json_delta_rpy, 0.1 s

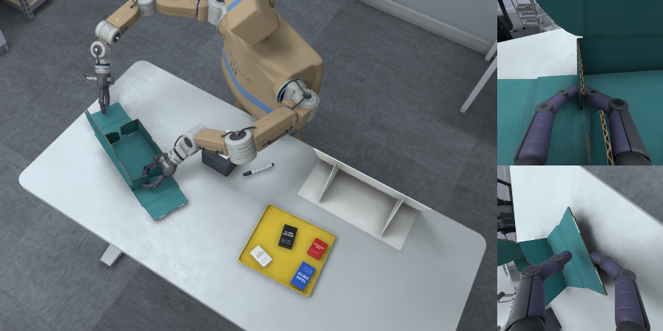R 594 -259 35, 37 56 -74, -41 -62 -67, 25, tips 0 -21 146, 0 21 146. L 616 116 21, 84 -8 -54, -5 -100 6, 0, tips 0 6 145, 0 -7 146. Base. Camera 850 1020 1602, -33 -41 -85, -83 55 5

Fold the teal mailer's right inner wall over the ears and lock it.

{"right": {"position": {"x": 0.0, "y": 4.1, "z": 3.0}, "rotation": {"roll": 0.0, "pitch": -0.4, "yaw": 0.5}, "grip": 0.16, "thumb": {"thumb_x": 0.0, "thumb_y": 4.0, "thumb_z": 0.0}, "index": {"index_x": 0.0, "index_y": -3.7, "index_z": 0.1}}}
